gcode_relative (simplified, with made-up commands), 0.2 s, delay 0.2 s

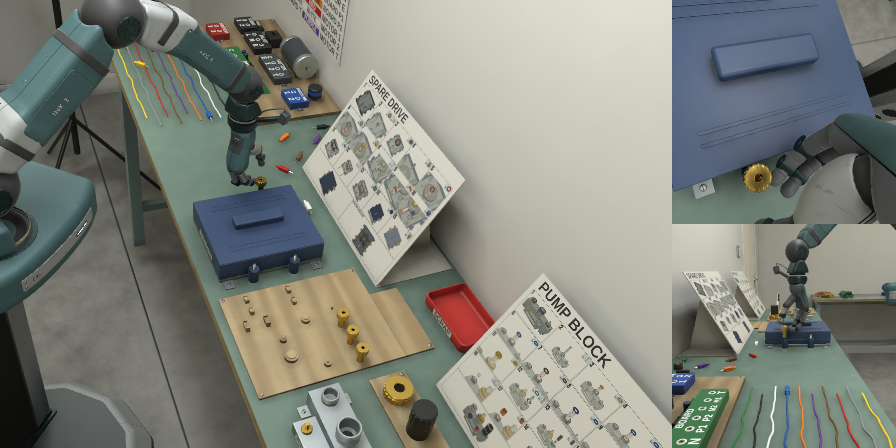R 334 504 82, 18 57 -80, -24 -76 -60, 29, tips 15 25 125, 23 69 125, 7 69 125. Base. Camera 782 -707 1109, -15 73 -67, 94 30 12

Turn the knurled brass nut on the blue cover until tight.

G91 G1 X-1.0 Y-10.7 Z0.8 A0.0 B0.0 C16.6 S26.4
M100 (index) 0.5 1.1 0.1
